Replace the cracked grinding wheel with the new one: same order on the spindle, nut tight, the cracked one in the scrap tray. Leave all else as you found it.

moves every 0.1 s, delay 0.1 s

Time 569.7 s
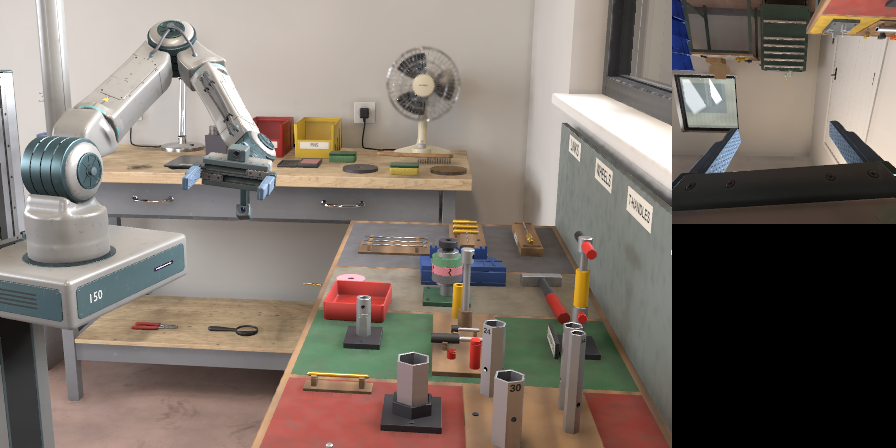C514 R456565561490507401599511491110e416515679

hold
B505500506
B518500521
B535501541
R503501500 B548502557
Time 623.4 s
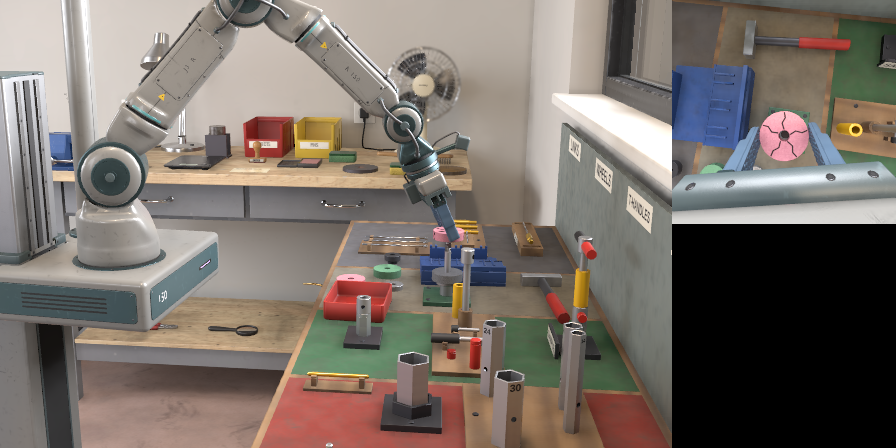C514 R555598619541591504510500400058e461491612

hold
hold
R488499495500501500500
R475499490500503500500
R459498484500505500500
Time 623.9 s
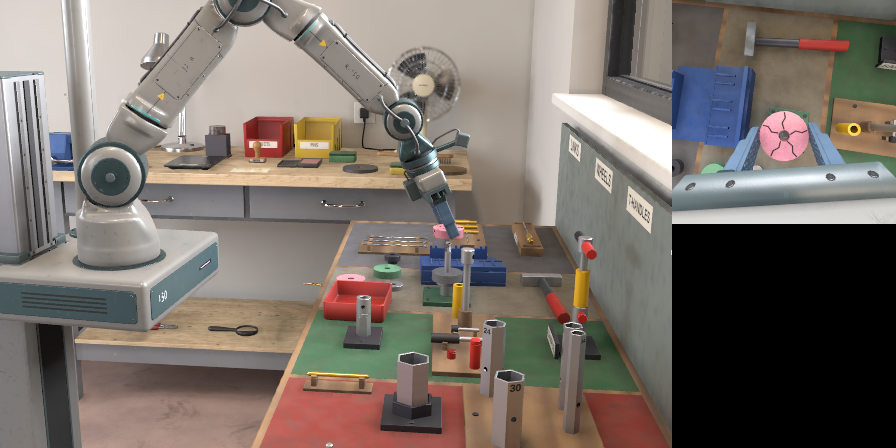C514 R554598618541591504509500400058e460490612

R451498482500507500500
R446500480499508500500
R445502480499508501500
R447511481500508501500
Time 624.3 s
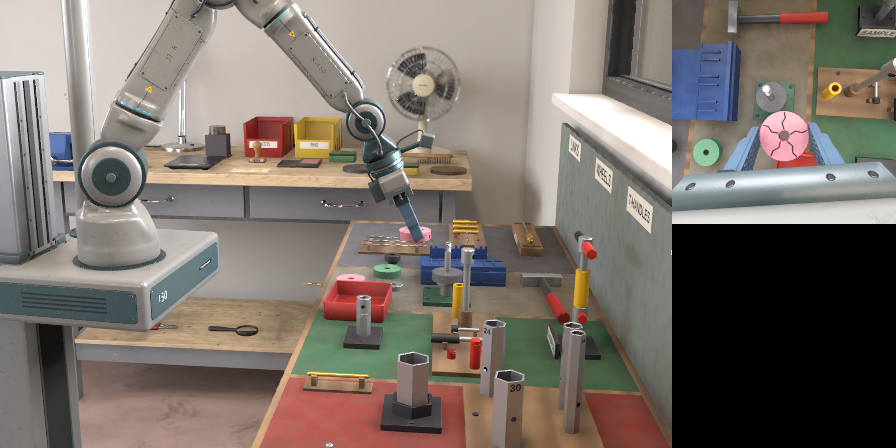C514 R536597612542591500501500400058e448482611

R452521481500509501500
R462533485500509500500
R473537490500507500500
R484533494500505500500
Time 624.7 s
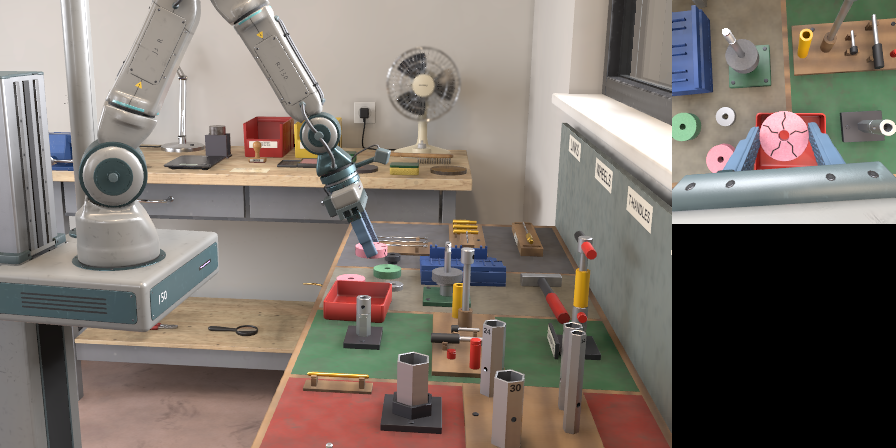C514 R517605605541591496489500401058e442479611

R491523496500504501500
R496512498
hold
hold
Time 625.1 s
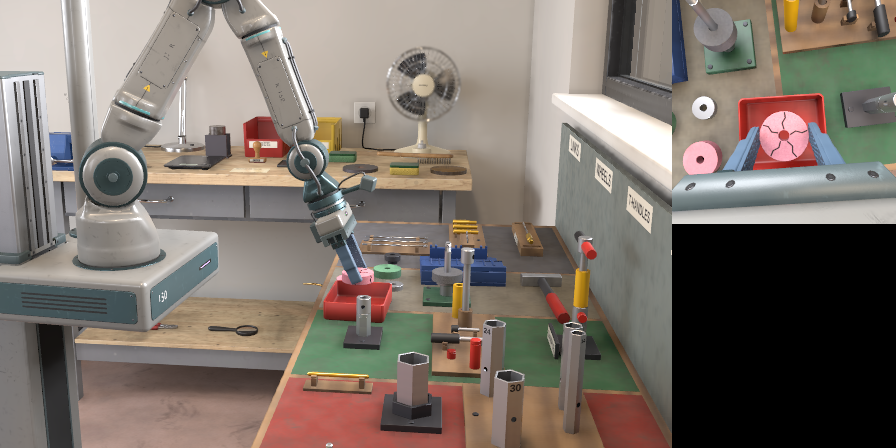C514 R512615603540591493483500401058e449483612

hold
hold
R500511502
R501522503500499499500
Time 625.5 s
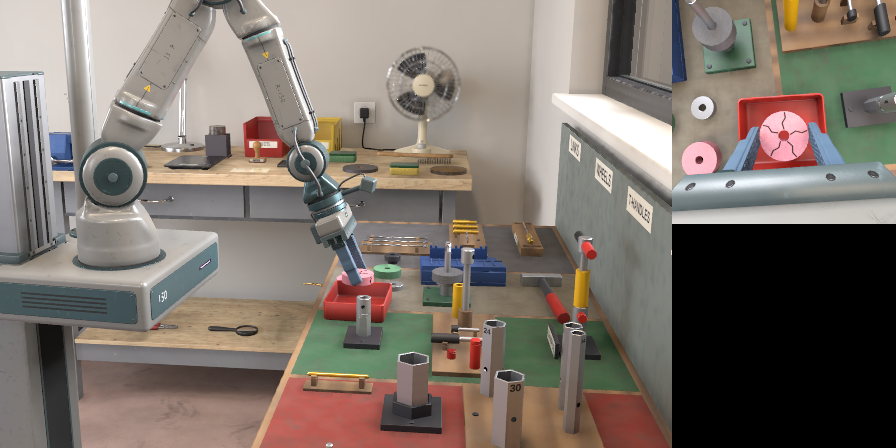C514 R512616603541591493483500401058e450484612

R501528502
R500526501
R499519499
R500513500
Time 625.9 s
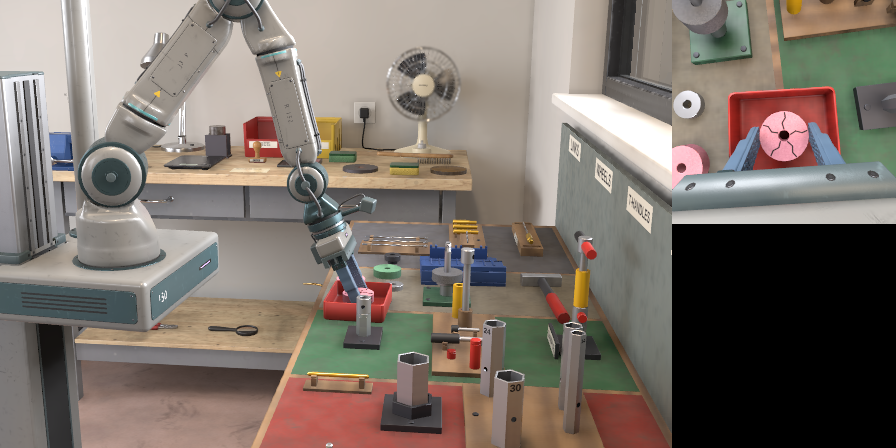C514 R512627604541591493484500401058e460490612

R500506500
R500502500
hold
hold
R500500500500500500510
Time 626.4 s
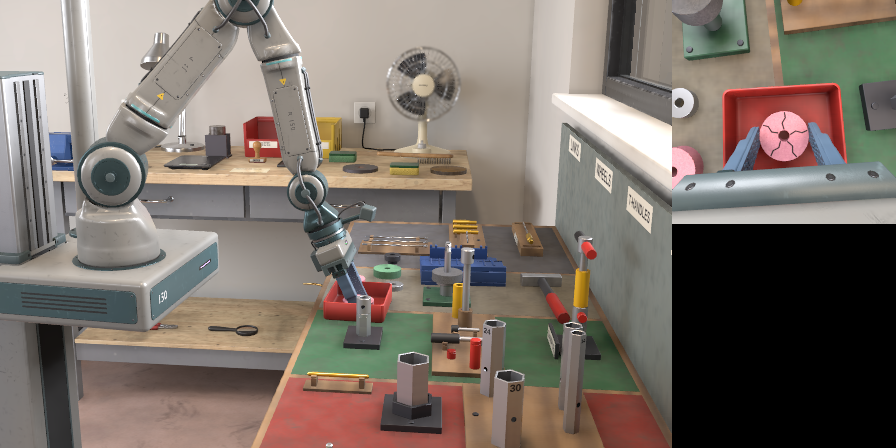C514 R512628604541591494484500401058e461491612

R500500500500500500508
hold
hold
R500493499
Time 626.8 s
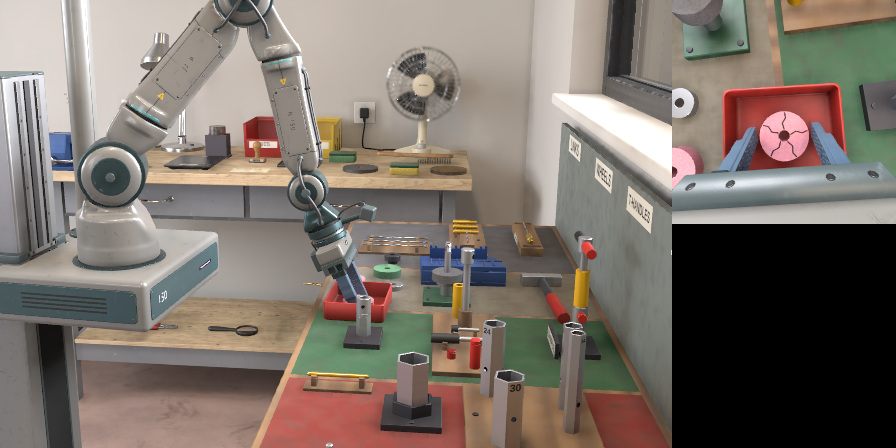C514 R512628604541591494484500401066e461491612

R500481499
R499468502500498500500
R499459507500495500503
R498464520500490500507
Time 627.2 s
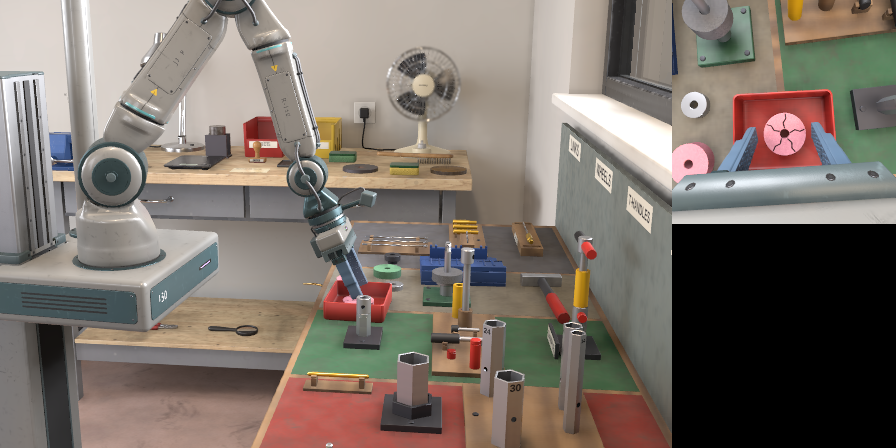C514 R512620604541591494486500401066e455487611

R497478537500486500500
R495493552499482500511
R495499558500481500500
R495503557500481500504
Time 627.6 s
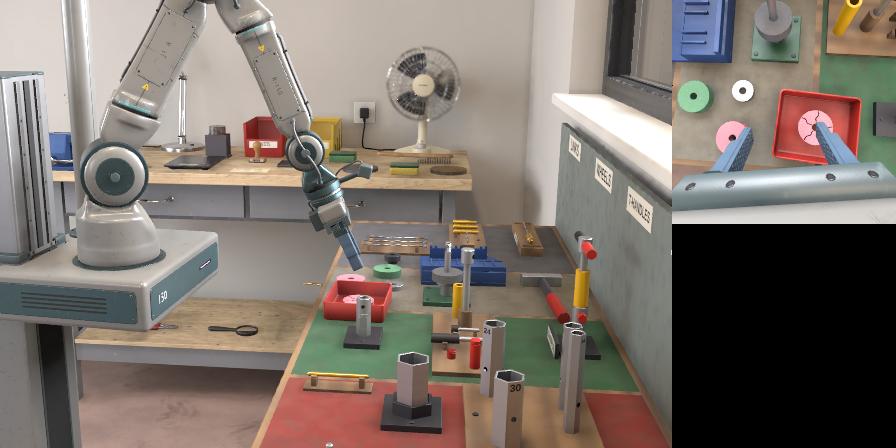C514 R511612623542591504509500400077e444481616

R495509551500482500500
R496515540500484500500
R497518525501489500500
R499514510501493500500
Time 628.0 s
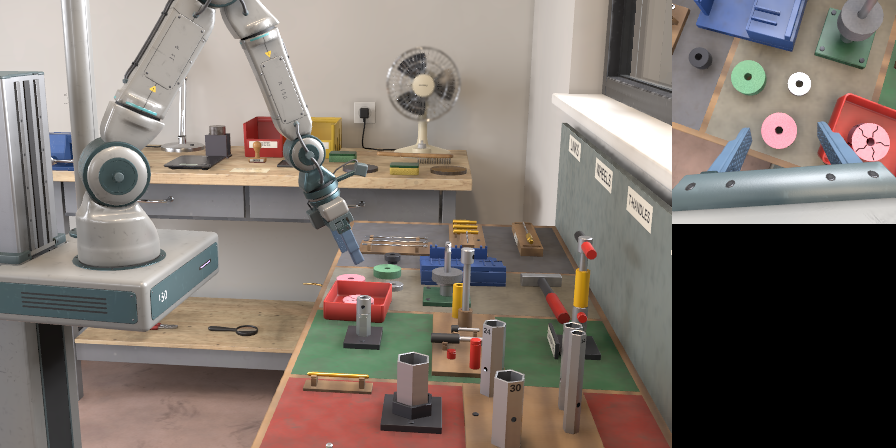C514 R509616639540591512529499404081e447483620

R500507503
R500501501500499500503
hold
hold
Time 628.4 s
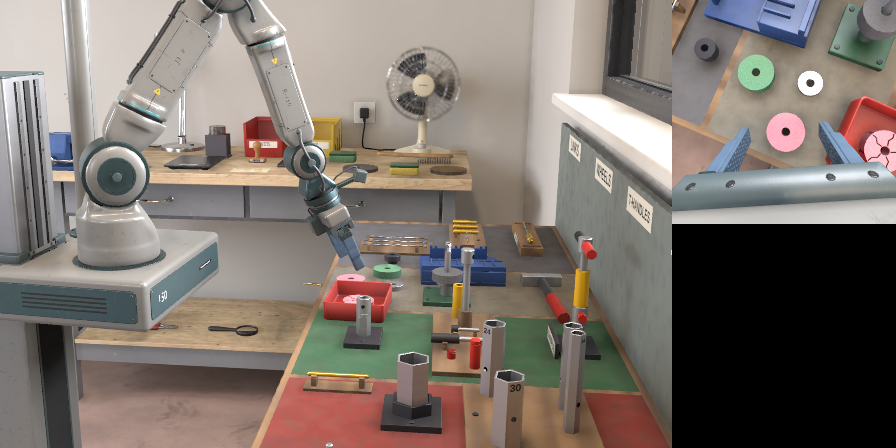C514 R509619640540591514533500406084e451485620

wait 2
R501512499500500500494
R501524499500500500491
R501529499
R501523500
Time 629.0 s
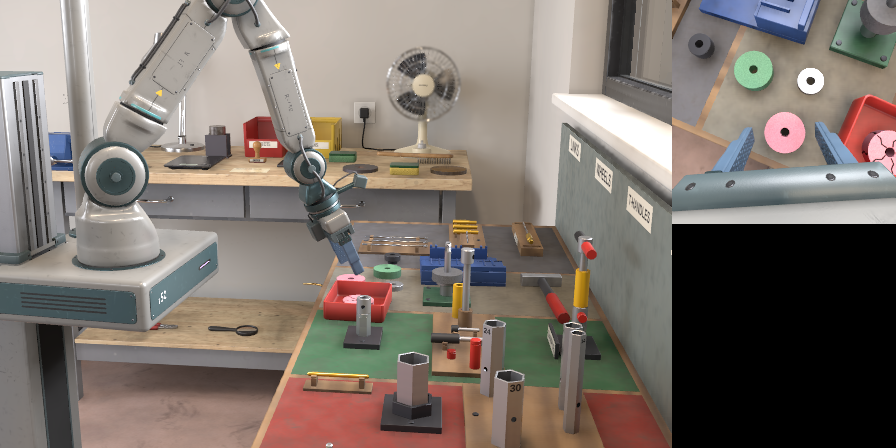C514 R509623640539591514533500406075e455488621

R500513500
hold
hold
hold
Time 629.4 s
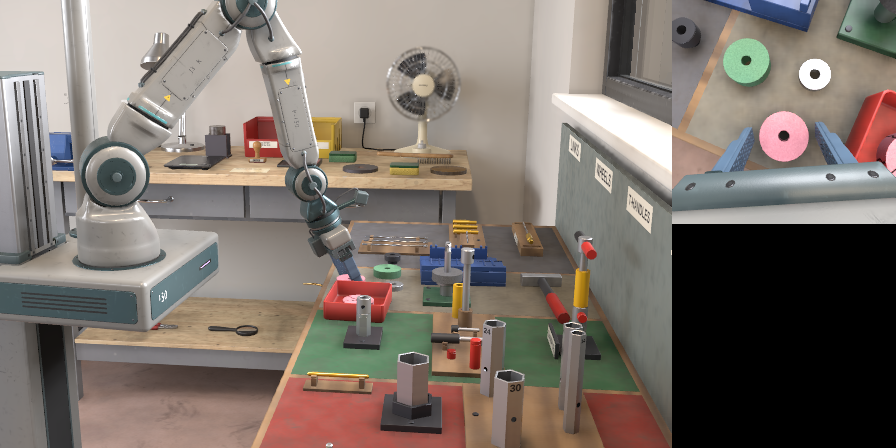C514 R510629640540591514533500406075e460493623

hold
R500500499500500500460
R500500499500500500460
R500500500500500500460
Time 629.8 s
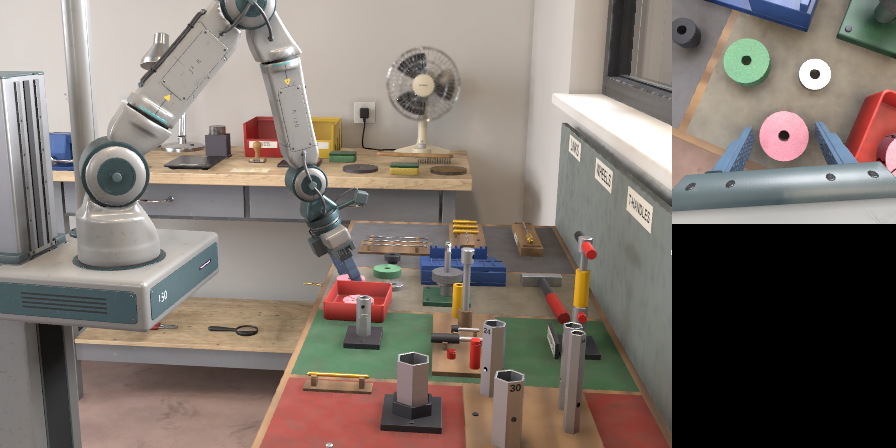C514 R510629640540591514533500406064e460492623

R500500500500500500490
R500498500500500500490
R501488500500500500490
R502474499500501500500
R506460497500502500500
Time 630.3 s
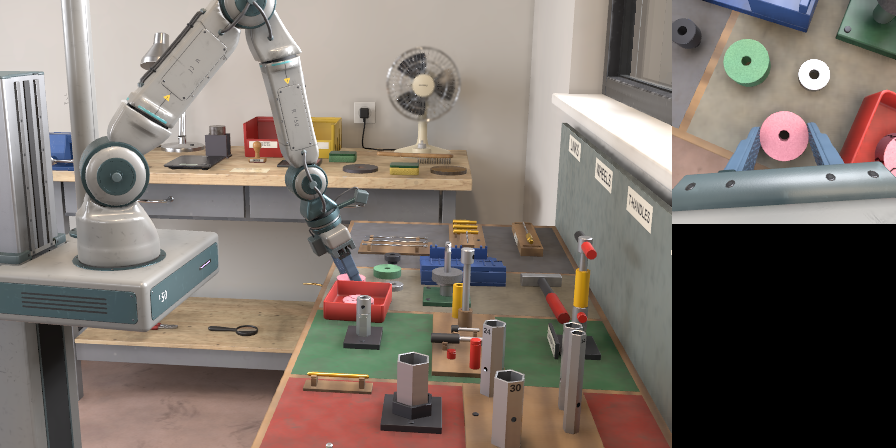C514 R510627640540591514533500406056e456489621

R510452495500504500500
R516450492500505500500
R521451490500506500500
R530460486500506500500
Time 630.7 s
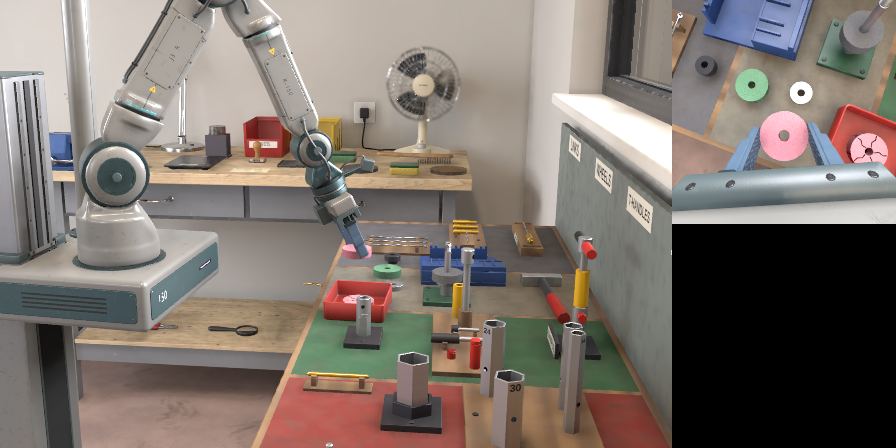C514 R513610638540591512529500404056e446482618

R539469483500506500500
R546483479500506500500
R549492478500506500500e524512498
R550498477500506500500
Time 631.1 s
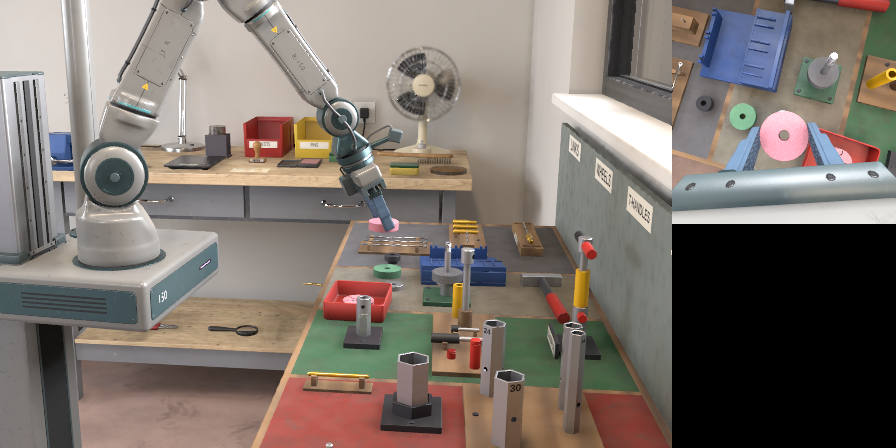C514 R528597631541591509521500402056e444480614

R550499478500505499500
R545499479500505499500
R538499482500504499500
R527499488500503500500
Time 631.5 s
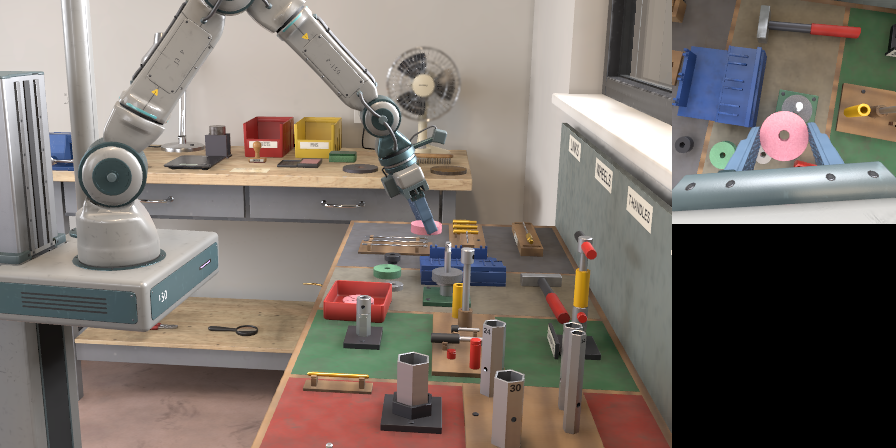C514 R547597622541591506513500401056e455487612

R516500493
R507500496
hold
R500499500
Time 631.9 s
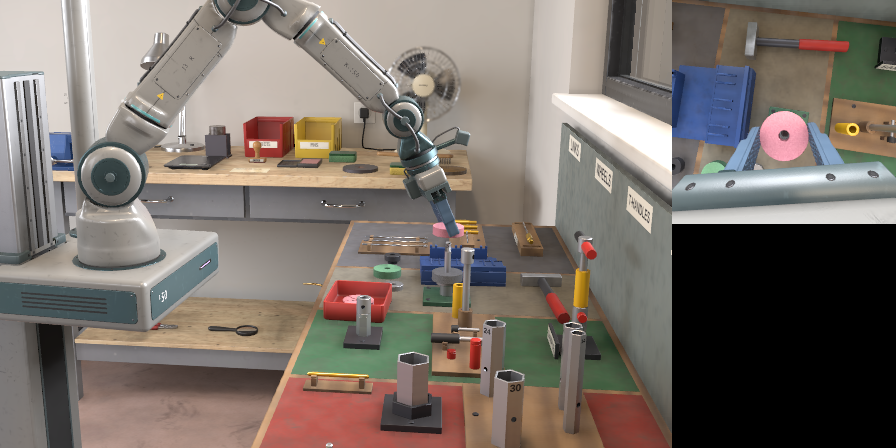C514 R555597618541591505511500401056e460491611

hold
hold
R499505500
R499511500
R500514500
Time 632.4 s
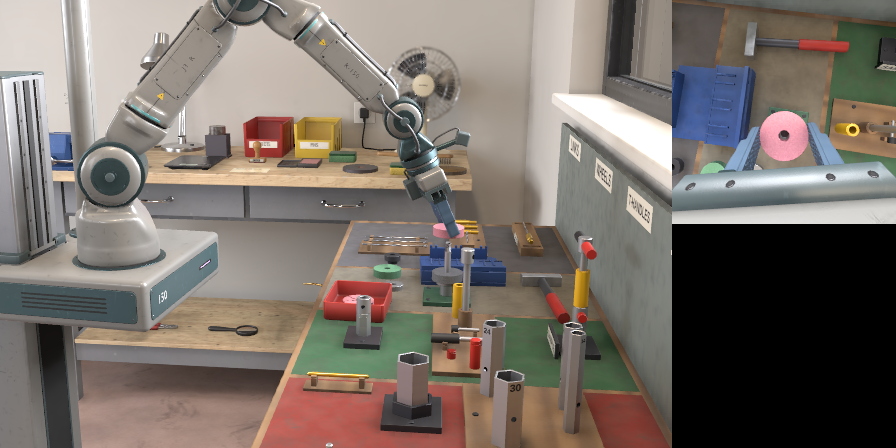C514 R555598619541591505511500401056e460491611

R500513500
R499516500
R499521500
R500526500
